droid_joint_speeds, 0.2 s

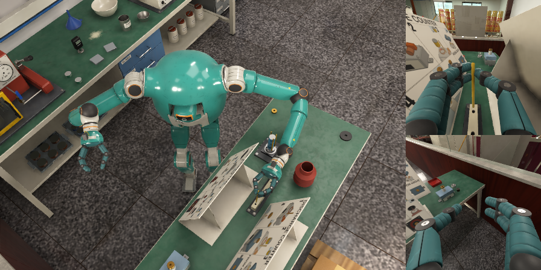R joints 39 70 25 131 -119 83 -58, 519 -344 337, 89 13 -44, 15 -99 1, 42, tips 0 -30 145, 12 30 147, -12 29 146. L joints 15 75 -9 109 17 12 141, 562 319 155, 82 -57 -3, -57 -82 -1, 1, tips 0 9 146, 12 -10 147, -12 -8 147. Torso joints 424. Base. Camera 1209 198 1531, -57 -7 -82, -1 100 -8

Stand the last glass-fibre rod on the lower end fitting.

[0.00, 0.00, 0.00, 0.00, 0.00, 0.00, 0.00, 0.67, 0.000, 0.000, 0.000, 0.000, 0.000, 0.000, 0.000, 0.000, 0.000, -0.39, -0.04, 0.76, 0.39, 0.19, -0.71, -0.04, 1.00, 0.000, 0.000, 0.000, 0.000, 0.000, 0.000, 0.000, 0.000, 0.000, 0.000, 0.000, 0.000, 0.00]
